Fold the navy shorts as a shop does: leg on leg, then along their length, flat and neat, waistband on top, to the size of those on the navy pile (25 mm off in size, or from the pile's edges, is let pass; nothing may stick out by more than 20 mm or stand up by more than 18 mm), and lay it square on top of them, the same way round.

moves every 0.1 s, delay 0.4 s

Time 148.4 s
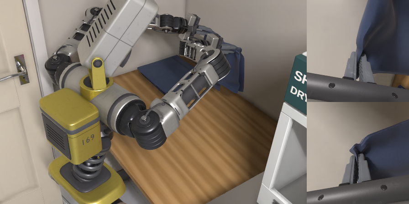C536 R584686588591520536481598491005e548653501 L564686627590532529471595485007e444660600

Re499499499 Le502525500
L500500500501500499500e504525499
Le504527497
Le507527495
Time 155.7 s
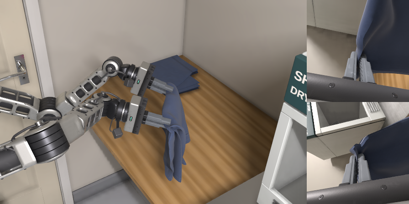C536 R514686468597521484479598502005e438653412 L517686512592532478468595502007e408711516

L499499500 B495500569
B495500573
R499499501 L499499501 B495500576
B495500576
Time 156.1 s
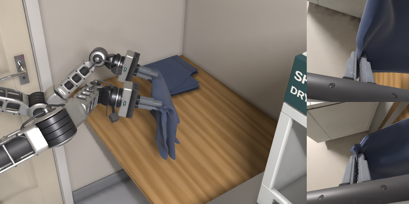C536 R506686495598521500479598498005e440653425 L502686539595532494468595497007e397711523

B495500574
B495499571
B495499566
B495500560
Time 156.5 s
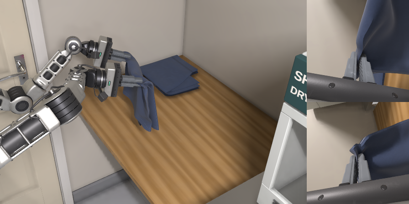C536 R488686530595521522480598494005e440653447 L474686572594532515469595490007e376711533

R500500499 B496500552
R500500499 L501500500 B497500542
B498500531
R502500499 L502500499 B499500520
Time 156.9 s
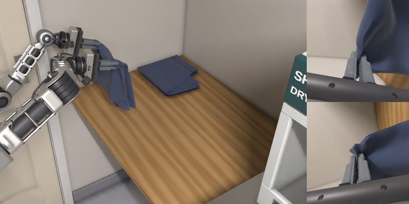C536 R465686558588521542482598490005e435653467 L443686596588532535472595484007e354711537

hold
R502500499 L502500499 B505500500
B513500495
B523500493
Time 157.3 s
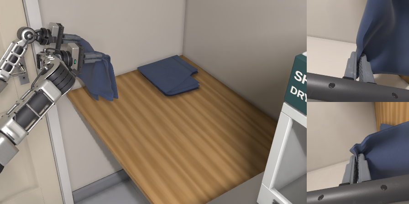C536 R450686571583521551483598488005e430653478 L424686606584532544474595481007e340711537

B533500490
R500500501 L500500501 B542499488
B549499485
B555499483
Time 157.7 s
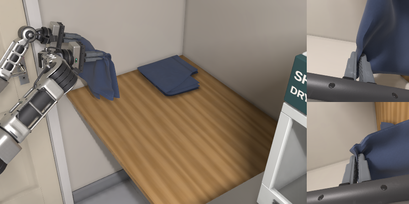C536 R452686574583521552483598488005e432653481 L426686608584532545474595481007e341711539

B561499482
B564499481
B566499480
R501500499 L501500499 B567499480
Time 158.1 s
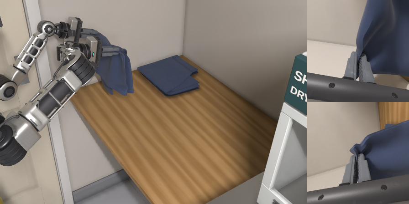C536 R469686585585521549483598488005e444653492 L444686621585532541474595482007e355711553

B566499480
B563499481
R499499500 L499499500 B559499482
B554499484
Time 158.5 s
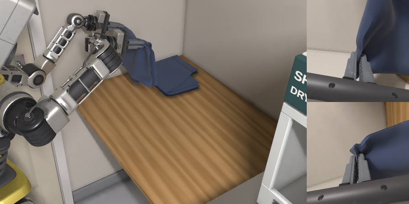C536 R491686598587521544482598489005e463653508 L468686635587532537473595483007e378711574

B547499485
B539499488
B531500491
B522500493
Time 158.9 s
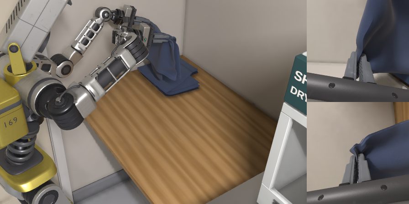C536 R517686612590521539482598490005e484653523 L497686650589532532472595485007e403711594

B512500496
hold
hold
hold
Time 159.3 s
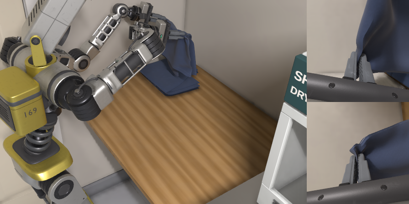C536 R535686620591521535481598491005e497653532 L516686659591532528471595486007e419711607

hold
hold
hold
hold
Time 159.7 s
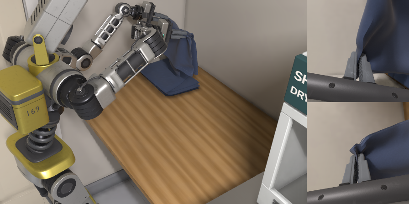C536 R537686620591521535481598491005e500653534 L518686660591532528471595486007e422711608

hold
hold
hold
hold
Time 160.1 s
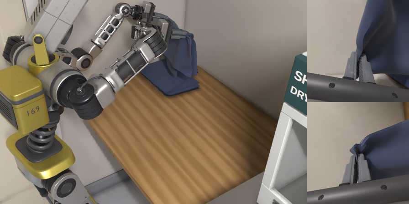C536 R537686620591521535481598491005e500653534 L518686660591532528471595486007e422711608

hold
hold
hold
hold
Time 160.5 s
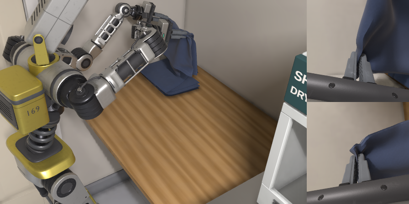C536 R537686620591521535481598491005e500653534 L518686660591532528471595486007e422711608

hold
hold
hold
hold
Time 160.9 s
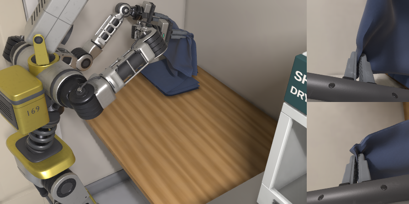C536 R537686620591521535481598491005e500653534 L518686660591532528471595486007e422711608

hold
hold
hold
hold
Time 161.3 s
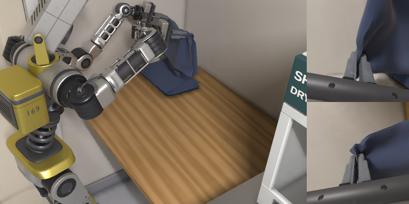C536 R537686620591521535481598491005e500653534 L518686660591532528471595486007e422711608

hold
hold
hold
hold
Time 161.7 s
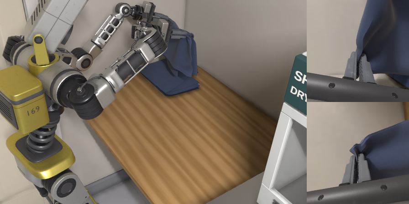C536 R537686620591521535481598491005e500653534 L518686660591532528471595486007e422711608

hold
hold
hold
hold
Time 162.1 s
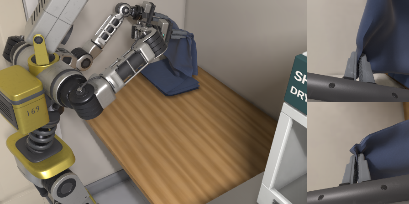C536 R537686620591521535481598491005e500653534 L518686660591532528471595486007e422711608

hold
hold
hold
hold
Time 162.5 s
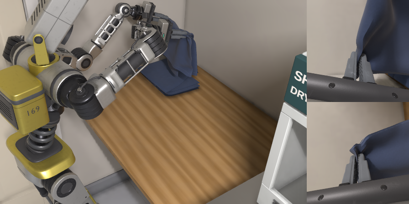C536 R537686620591521535481598491005e500653534 L518686660591532528471595486007e422711608

hold
hold
hold
hold
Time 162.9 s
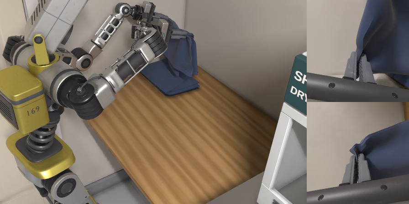C536 R537686620591521535481598491005e500653534 L518686660591532528471595486007e422711609

hold
hold
hold
hold
hold
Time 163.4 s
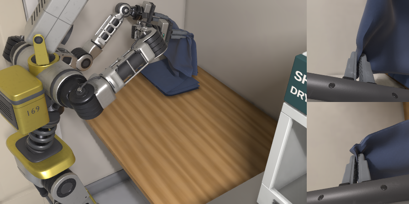C536 R537686620591521535481598491005e500653534 L518686660591532528471595486007e422711608

hold
hold
hold
hold
hold
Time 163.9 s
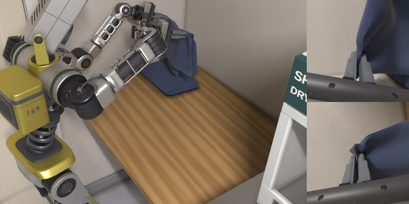C536 R537686620591521535481598491005e500653534 L518686660591532528471595486007e422711608

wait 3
B502500500
B504500500
B505500501
B505500501
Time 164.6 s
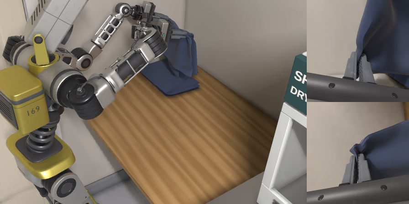C536 R537686620591521535481598491005e500653534 L518686660591532528471595486007e422711609

B506500501
B507500500
B508500501
L500500500 B508500501
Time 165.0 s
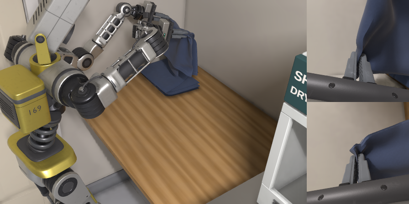C536 R538686622591521535481598491005e501653535 L519686661591532528471595486007e423711609

B509500501
B509500501
B510500501
B510500501
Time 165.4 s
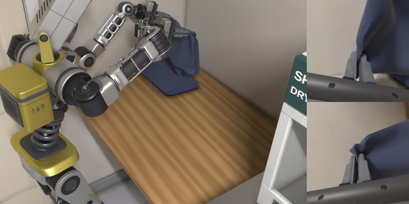C536 R540686624591521535481598491005e503653537 L521686664591532528471595486007e425711612

B510500501
B510500501
B511500501
B511500501
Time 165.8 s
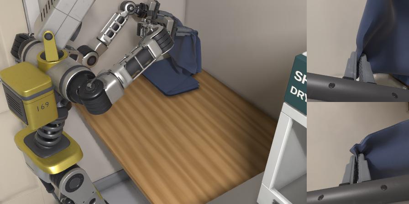C536 R543686628591521535481598491005e506653540 L524686667591532528471595486007e428711614

B510500501
B509500501
B509500501
B509500501
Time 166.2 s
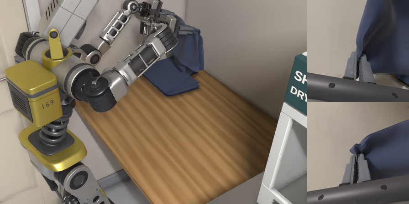C536 R546686631591521536481598491005e509653544 L526686670590532528471595486007e431711618

B508500501
B508500501
B507500500
B506500500
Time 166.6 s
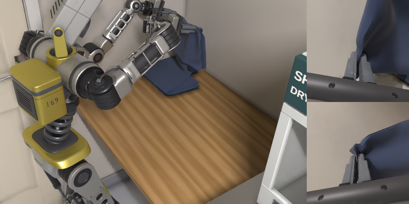C536 R548686635591521536481598491005e512653547 L529686674590532529471595486007e434711621

B505500501
B504500501
B503500500
hold
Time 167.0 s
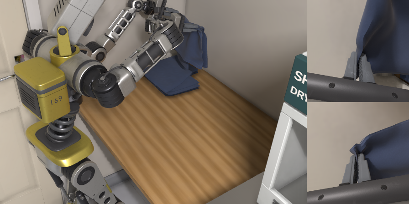C536 R551686637591521536481598491005e514653550 L531686676590532529471595485007e436711623

hold
hold
hold
hold
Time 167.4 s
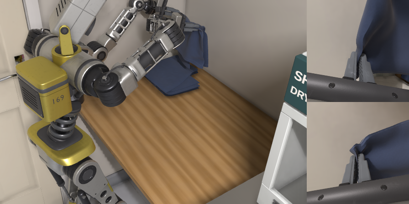C536 R552686638591521536481598491005e516653551 L532686678590532529471595485007e437711625

hold
hold
hold
hold
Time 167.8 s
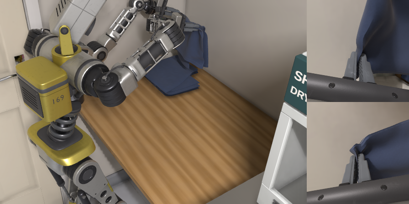C536 R552686638591521536481598491005e516653551 L532686677590532529471595485007e437711625

hold
hold
hold
hold
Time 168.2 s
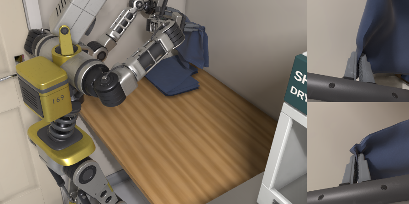C536 R552686638591521536481598491005e516653551 L532686677590532529471595485007e437711625

hold
hold
hold
hold
hold
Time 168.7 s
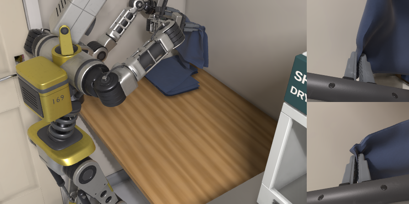C536 R552686638591521536481598491005e516653551 L532686677590532529471595485007e437711625

hold
hold
hold
hold
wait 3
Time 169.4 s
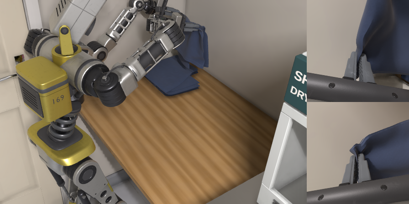C536 R552686638591521536481598491005e516653551 L532686677590532529471595485007e437711625

hold
hold
hold
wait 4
R501500503500499500500 L501500503501499499500
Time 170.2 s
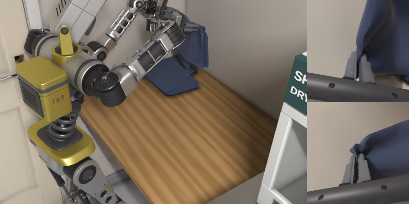C536 R552686638591521536481598491005e516653551 L532686677590532529471595485007e437711625

R503501506 L502501506e497498505
R504501509500498500500 L503502508501498499500e495498507
R505501511501498499500 L503501510502497498500e496498506
R506501511501498499500 L503501510502498498500
R506502512500497500500 L503501511502498497500
R506502513500497500500 L504501512502497497500
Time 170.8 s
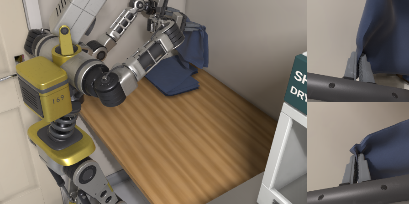C536 R553686640590521537481598490005e516653552 L533687679590531530472595486007e437711625

R506502514501497499500 L504502512502497498500
R506502514501497499500 L504501512502497497500
R507502514501497500500 L504502513502496497500
R507501514501497500500 L505501514502496497500
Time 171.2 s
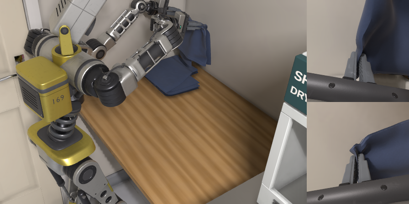C536 R555687645589520540482598490005e514656554 L534688684590527535476596488007e436710627

R507502514501497499500 L505501513502497497500
R507502514500497499500 L505502513502497497500
R506502514500497500500 L505502513502497498500
R506501513501497500500 L504501512501497498500
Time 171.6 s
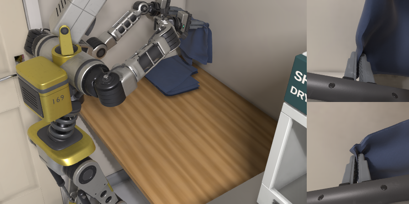C536 R558688652588519544483598491005e513660557 L537688690589523540480597489007e436708628

R506502512501497500500 L503501510501497498500
R506502511501497499500 L503501510502497498500
R505502510 L503501509502497498500
R504501509500498500500 L503500508501498498500
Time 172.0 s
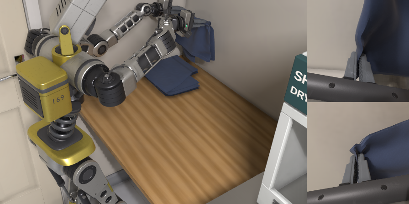C536 R562689658586519548484598490005e509665560 L539689696588519544484598491007e438704629

R503500507500498500500 L502500507501498498500
R502500504
hold
hold
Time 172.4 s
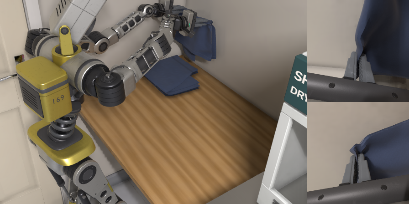C536 R564690663584518551485598491005e505670564 L540690700586515548487599492007e439701629

L500500500
hold
hold
hold
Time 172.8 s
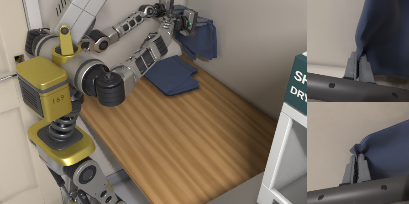C536 R565691665583518552485598490005e502673566 L541690701586514550488599492007e440699629

hold
hold
hold
hold
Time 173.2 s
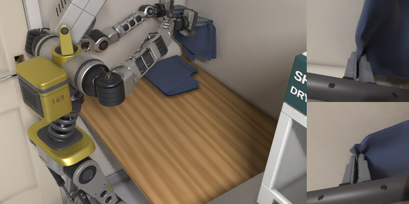C536 R565690665583518552485598490005e502673566 L541690702586514550488599492007e440699629

hold
hold
hold
hold
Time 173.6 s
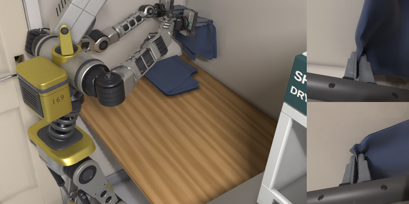C536 R565690665583518552485598490005e502673566 L541690702586514550488599492007e440699629

hold
hold
hold
hold
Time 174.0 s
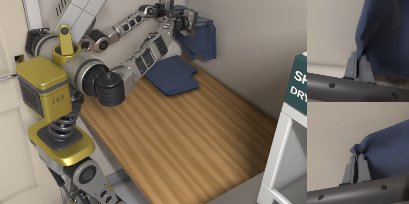C536 R565690665583518552485598490005e502673566 L541690702586514550488599492007e440699629

hold
hold
hold
hold
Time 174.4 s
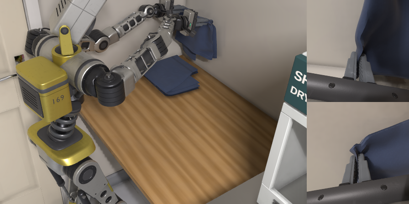C536 R565690665583518552485598490005e502673566 L541690702586514550488599492007e440699629

hold
hold
hold
hold
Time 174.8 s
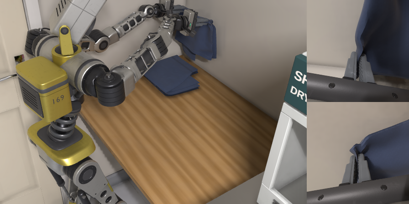C536 R565690665583518552485598490005e502673566 L541690702586514550488599492007e440699629

hold
hold
hold
hold
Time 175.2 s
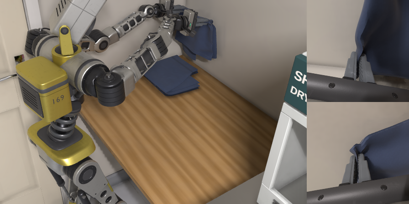C536 R565690665583518552485598490005e502673566 L541690702586514550488599492007e440699629

hold
hold
hold
hold
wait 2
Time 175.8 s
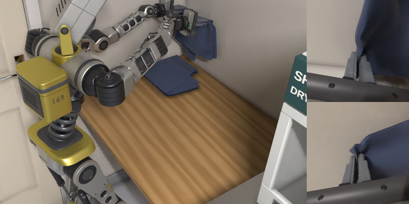C536 R565690665583518552485598490005e502673566 L541690702586514550488599492007e440699629

R501500501500499500500 L501500500
R502501501500498501500 L502501501500500500500
R502502501 L503502502500500501500
R503502502500498501500 L503503502
R502504503500497501500 L502503502
R502505502500498501500 L502505502499500501500
